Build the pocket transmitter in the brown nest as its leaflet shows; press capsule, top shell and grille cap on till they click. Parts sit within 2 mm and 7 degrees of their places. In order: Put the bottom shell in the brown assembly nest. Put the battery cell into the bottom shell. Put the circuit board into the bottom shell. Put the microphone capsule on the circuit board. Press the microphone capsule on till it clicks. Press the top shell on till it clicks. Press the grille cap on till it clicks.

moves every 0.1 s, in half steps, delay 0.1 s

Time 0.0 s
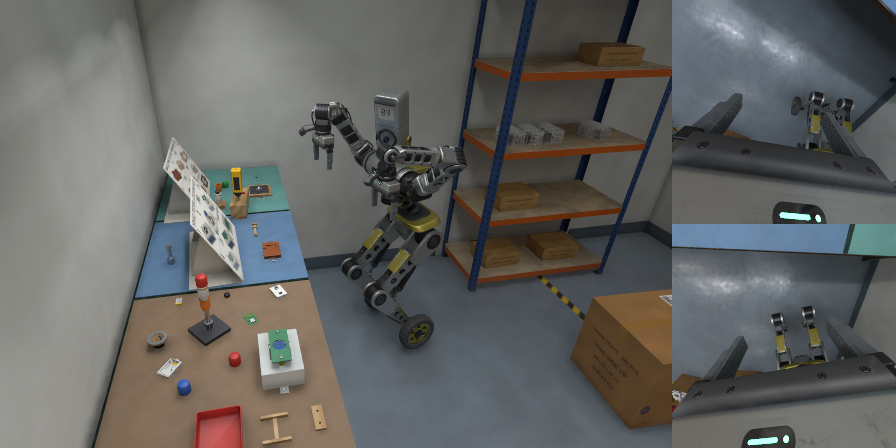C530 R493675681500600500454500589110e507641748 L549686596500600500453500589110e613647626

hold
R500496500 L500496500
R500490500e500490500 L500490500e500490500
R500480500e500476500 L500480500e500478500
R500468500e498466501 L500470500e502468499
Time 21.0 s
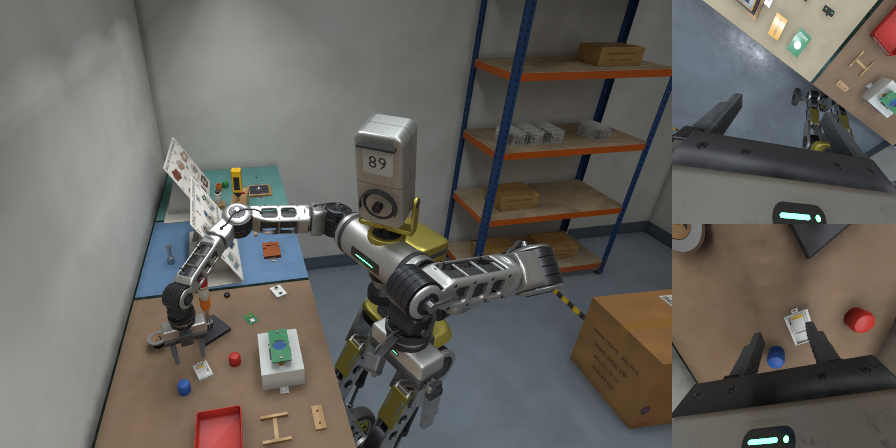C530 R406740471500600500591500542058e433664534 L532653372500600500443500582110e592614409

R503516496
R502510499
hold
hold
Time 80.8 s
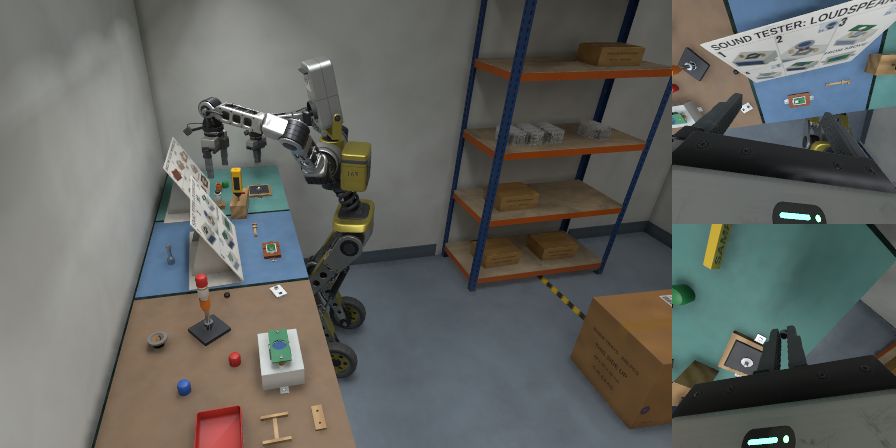C530 R403724810500600500554500584010e475664816 L404653607500600500518500598110e471614591

B500500476
R501500502 L499500503 B500500468
B500500460
R501500502 B500500453
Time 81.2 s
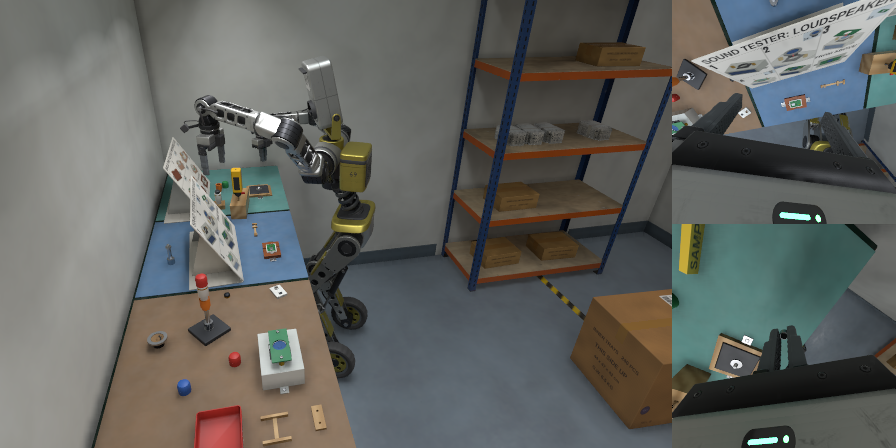C530 R413724818500600500561500579010e487664819 L397653617500600500526500597110e462614596

B500500446
R503500501 B500500440
B500500435
L499500503 B500500431
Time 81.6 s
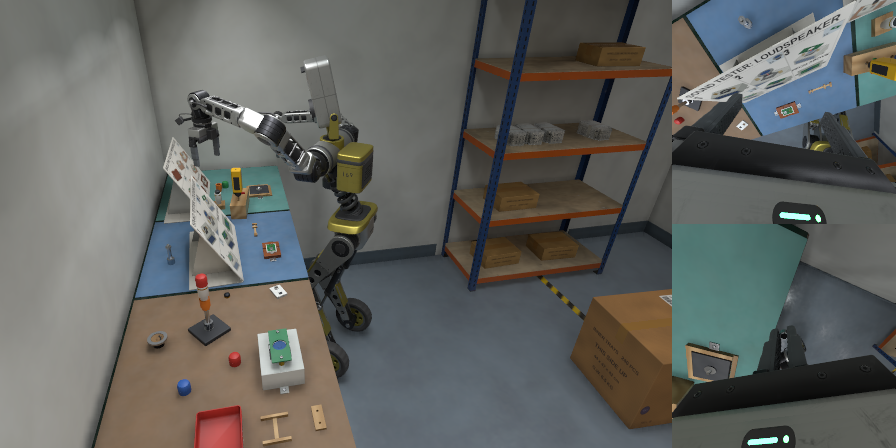C530 R437725834500600500574500568010e511664822 L385653638500600500542500591110e445614607

B500500426
R500500500500502500500 B500500423
B500500421
B500500420
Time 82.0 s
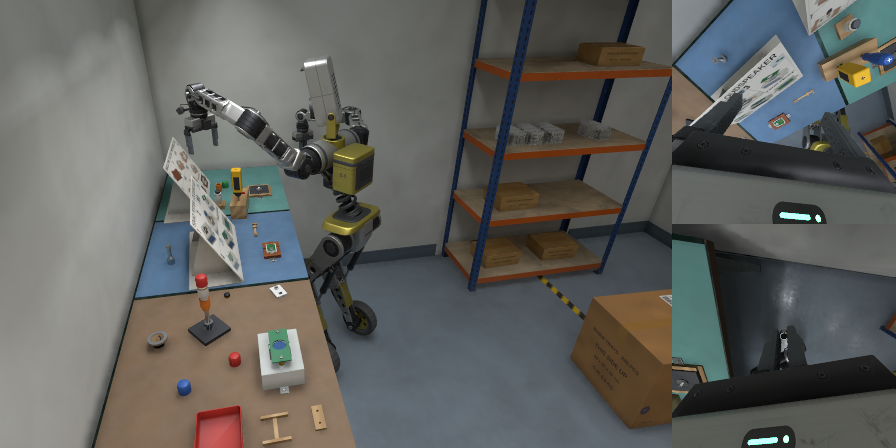C530 R471724847500600500588500548010e541664818 L376653669500600500562500579110e426614625

B500500419
B500500419
B500500420
B500500422
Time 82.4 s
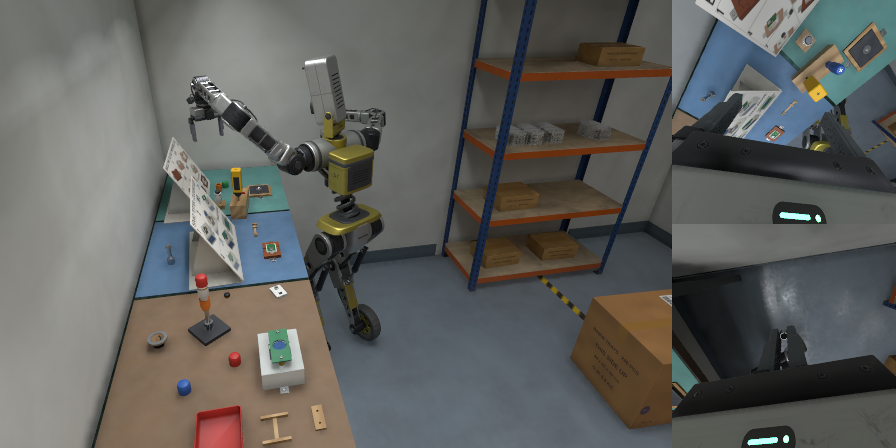C530 R510724852500600500597500525010e571664807 L374653703500600500579500561110e412614648

B500500425
B500500429
B500500433
L499500498 B500500438
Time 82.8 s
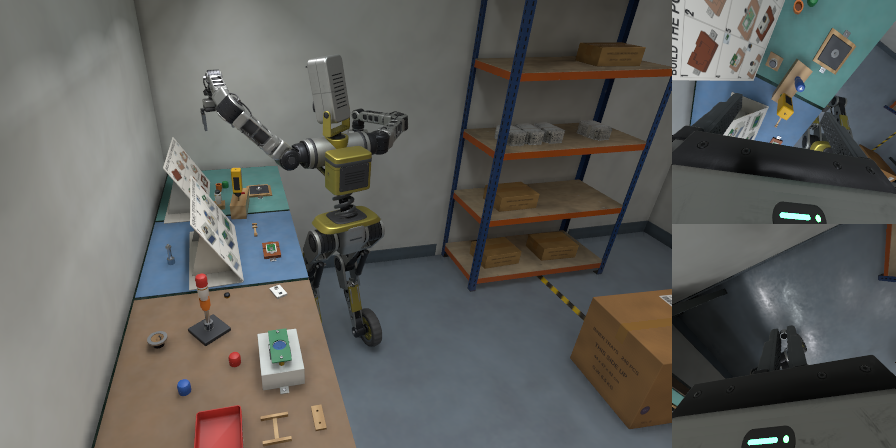C530 R546725849500600500600500502010e595664791 L380653734500600500591500541110e405614671

B500500444
B500500451
R498500501 B500500458
B500500465
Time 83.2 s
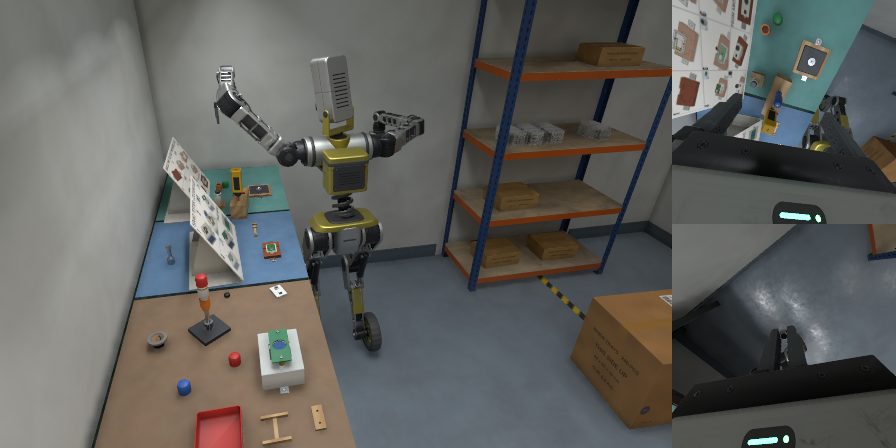C530 R571725841500600500599500486010e609664777 L388653755500600500597500526110e402614688

L499500498 B500500472
B500500481
R498500501 B500500489
R496500502500498500500 L497500499
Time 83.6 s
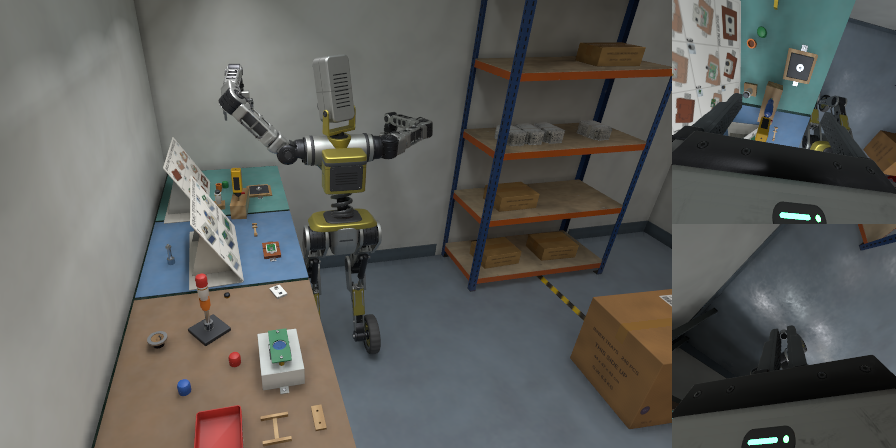C530 R582725836500600500598500478010e614664771 L393653764500600500598500518110e402614695

hold
hold
hold
hold
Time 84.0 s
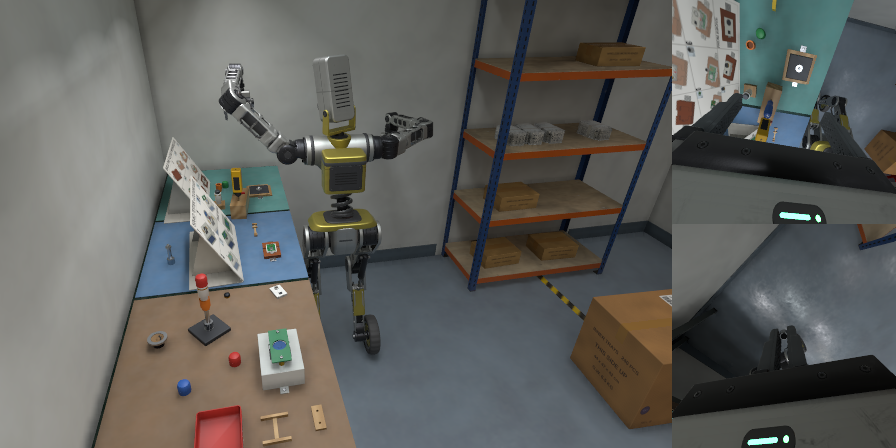C530 R582725836500600500598500479010e613664771 L393653764500600500598500518110e402614694

B499500500
B495500501
B489500501
B483500502
B477500502
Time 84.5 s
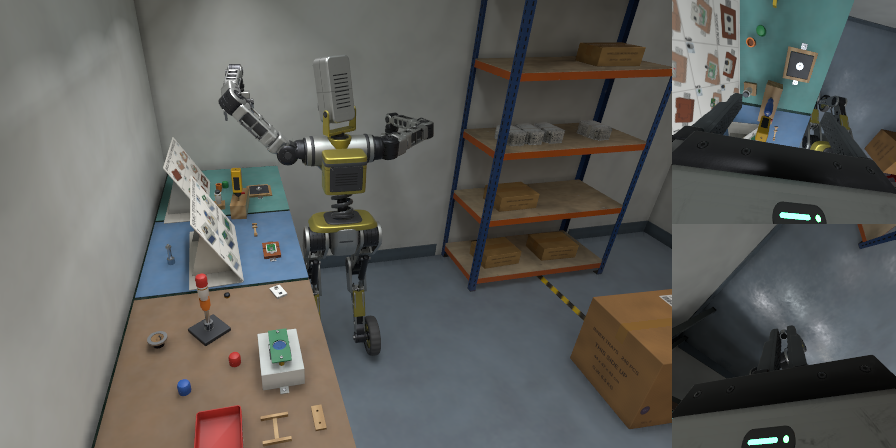C530 R583725832500600500598500479010e614664767 L394653760500600500598500518110e403614690

B470500503
B464500504
B459500504
B454500505
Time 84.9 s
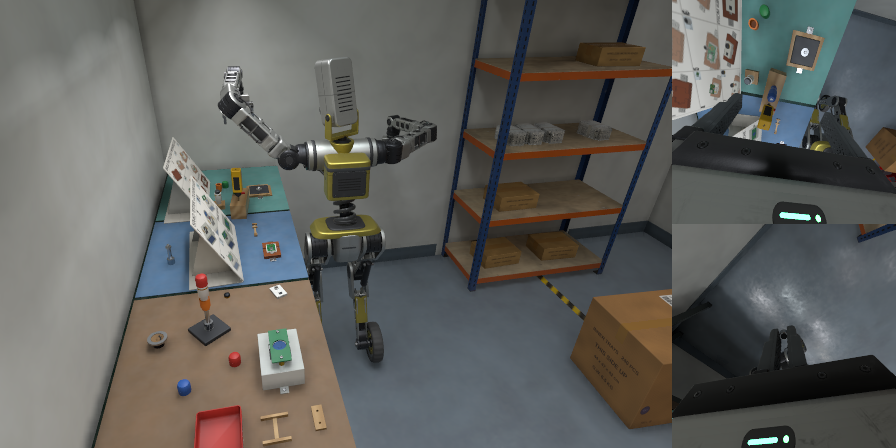C530 R584725818500600500598500480010e616664753 L396653743500600500598500519110e406614674

B450500505
B445499506
B441499506
B438500507
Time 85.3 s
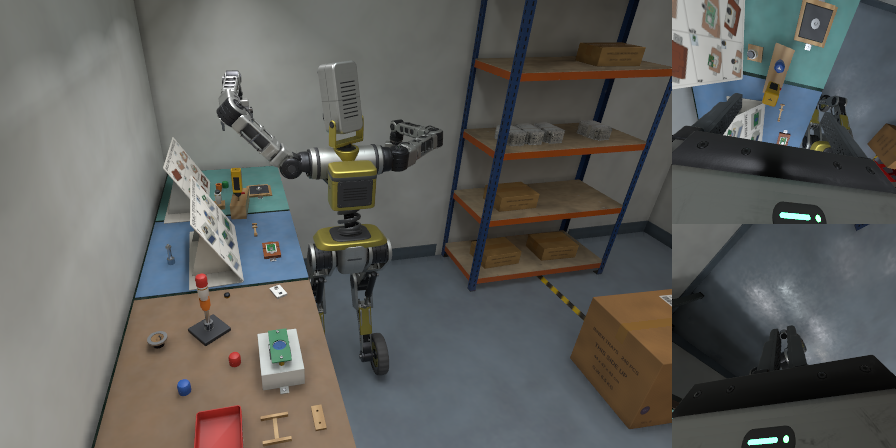C530 R586725795500600500598500482010e619664732 L400653718500600500598500521110e411614648

B435500507
B432500507
B430499507
B429499508
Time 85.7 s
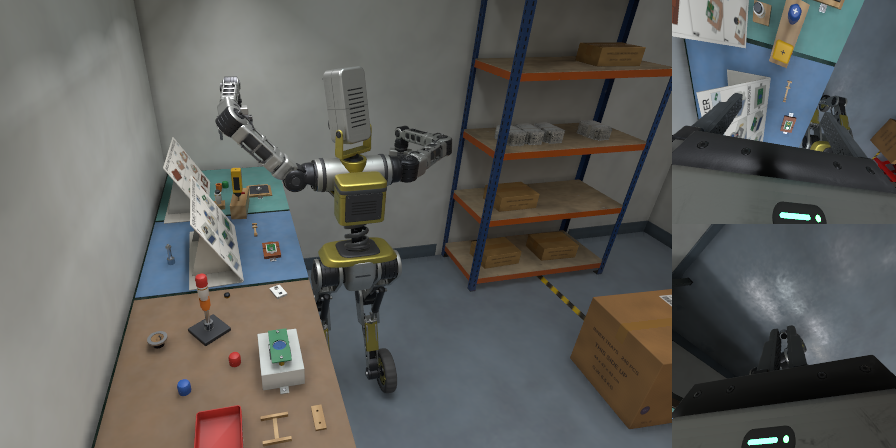C530 R589725768500600500599500484010e624664705 L405653686500600500597500523110e417614617

B429499508
B429500507
B428500507
B429500508
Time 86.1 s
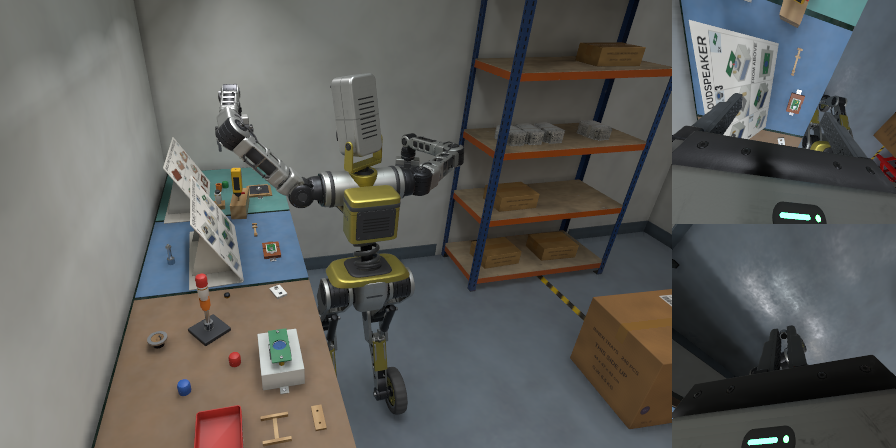C530 R594725738500600500599500487010e630664676 L411653652500600500597500525110e425614583

B431499508
B433499507
B435500506
B439500506
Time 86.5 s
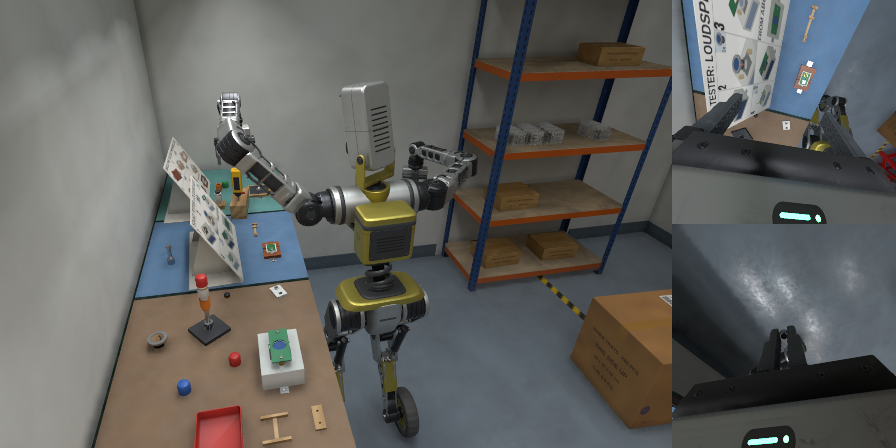C530 R599725710500600500599500489010e636664649 L418653620500600500596500528110e433614552

B442500506
B446499506
B451499506
B456500505
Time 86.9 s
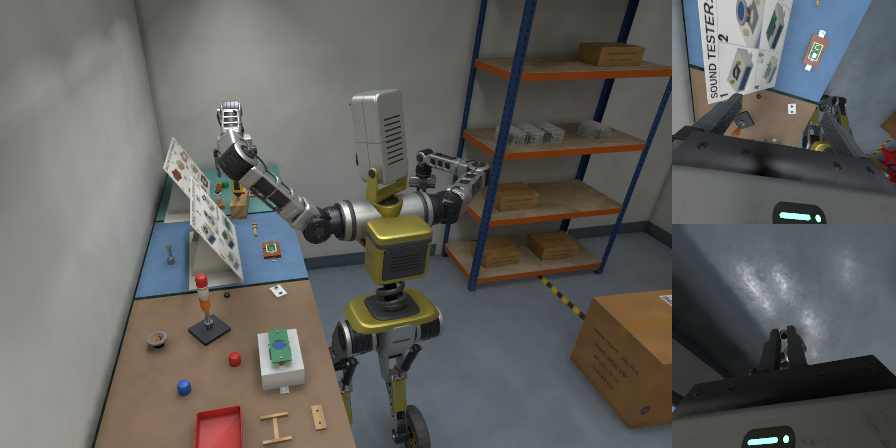C530 R603724688500600500600500491010e641664628 L423653595500600500596500529110e440614527

B461500504
B466500503
B472500503
B478500503
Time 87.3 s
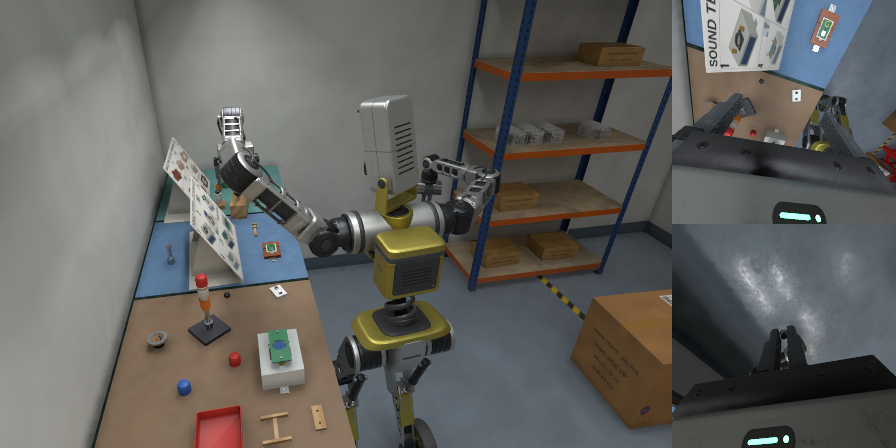C530 R606724674500600500600500492010e645664614 L427653579500600500595500530110e445614511

B484500502
B491500501
hold
B500500505
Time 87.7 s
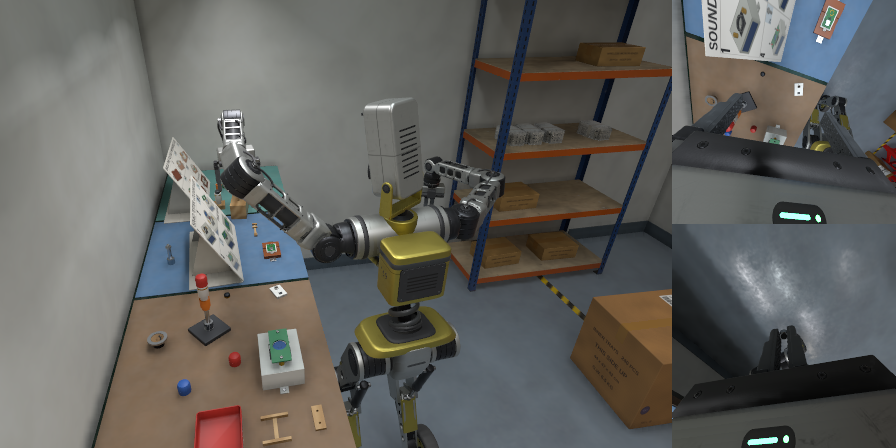C530 R606724670500600500600500492010e646664610 L428653574500600500595500531110e446614506

B500500513
B499500522
R497500499 L499500498 B499500531
L499500498 B500500539
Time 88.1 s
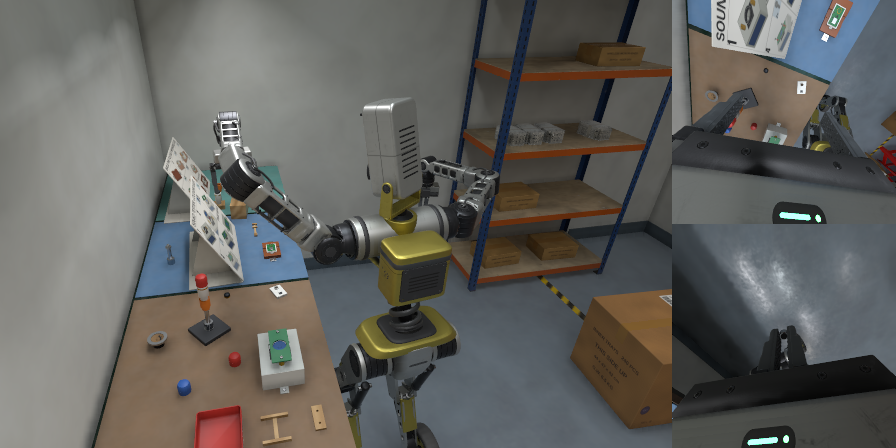C530 R597725673500600500600500498010e640664616 L425653566500600500593500537110e448614499

R498500501 B500500547
L499500498 B500500554
B500500560
B500500565
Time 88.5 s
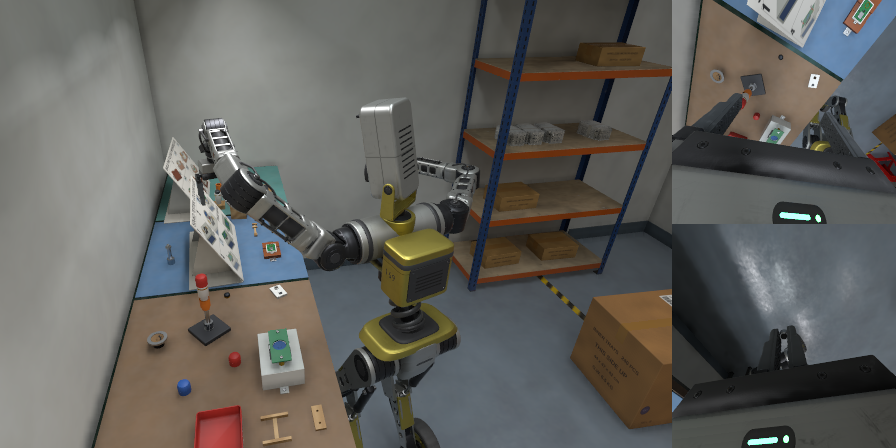C530 R571725678500600500599500515010e623664628 L419653544500600500586500551110e452614482

R498500501 B500500570
L499500498 B500500574
B500500577
B500500579
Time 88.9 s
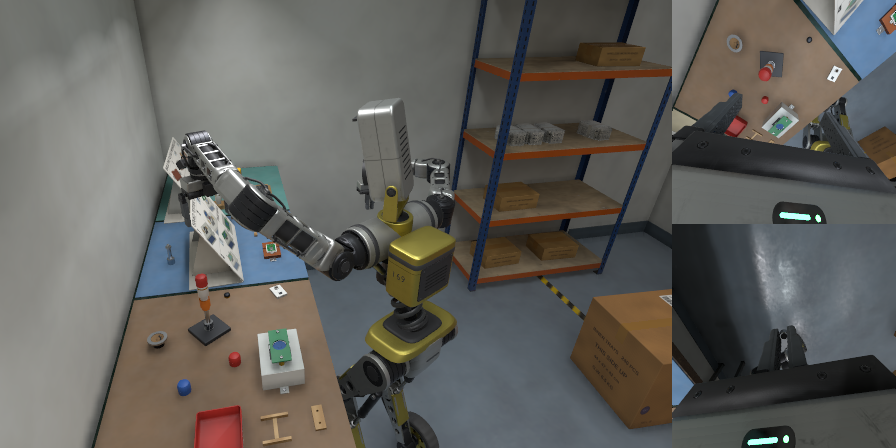C530 R535725677500600500593500537010e596664641 L417653512500600500572500569110e463615459

B500500580
B500500580
B500500579
B500500578
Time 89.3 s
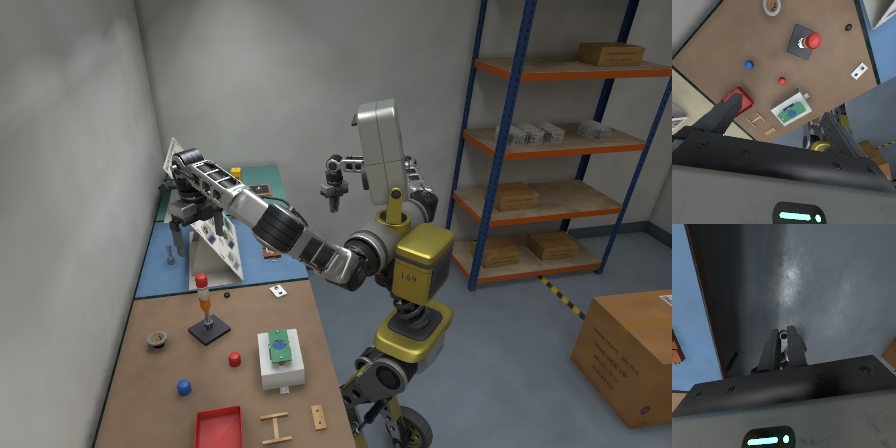C530 R497725667500600500581500558010e565664647 L423653479500600500553500585110e481615439

B500500575
B500500571
B500500566
L501500502 B500500561
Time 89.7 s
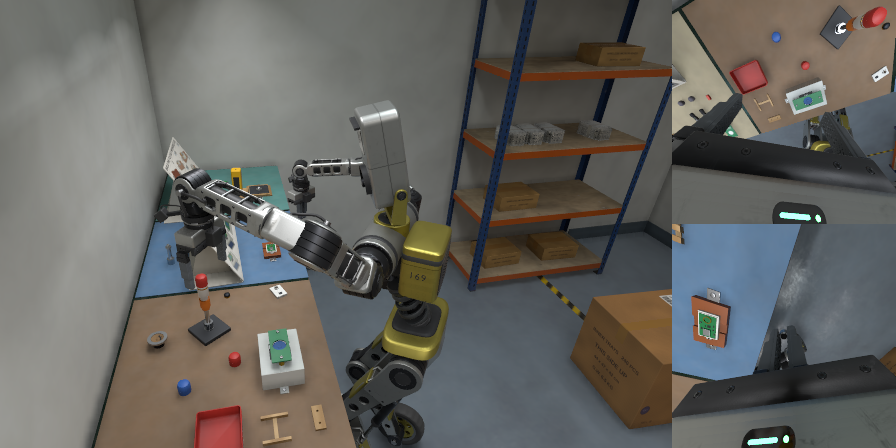C530 R465725651500600500567500575010e537664646 L435653451500600500533500594110e500615424

B500500554
B500500547
B500500540
R503500501 L498500501 B500500532
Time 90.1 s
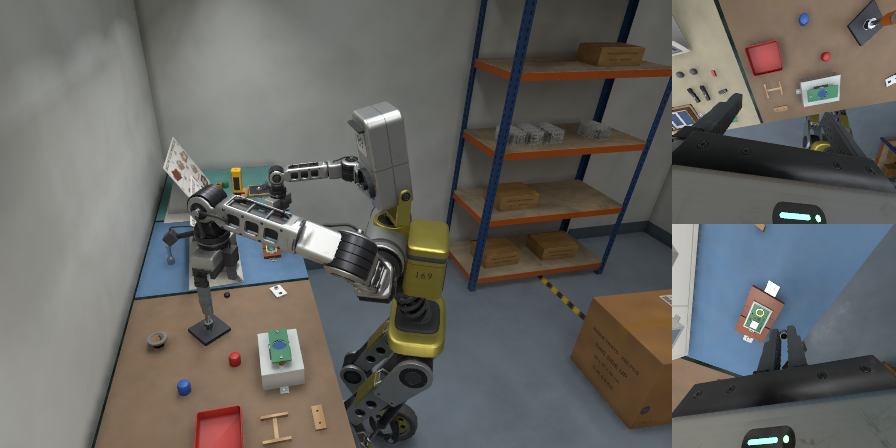C530 R447725636500600500555500584010e518664642 L447653434500600500518500598110e515614417

B500500524
R501500502 B500500515
R501500502 L499500503 B500500506
hold
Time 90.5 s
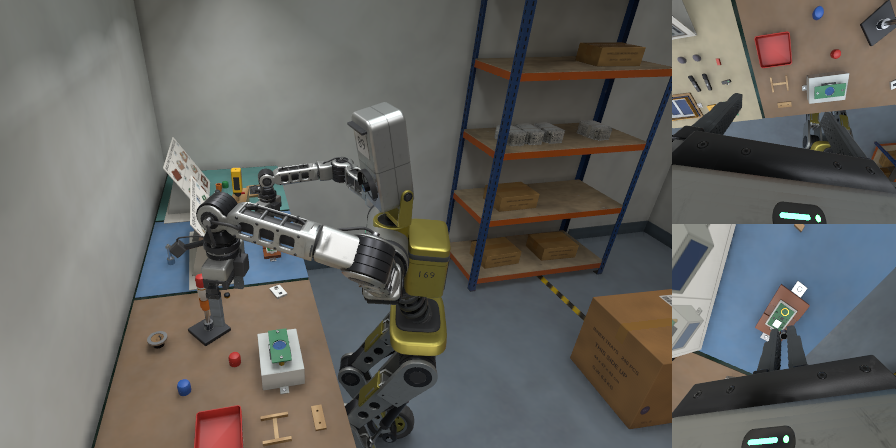C530 R441725631500600500550500586010e513664640 L451653429500600500513500599110e520614415

hold
hold
hold
R502518504500502500500
R504536509
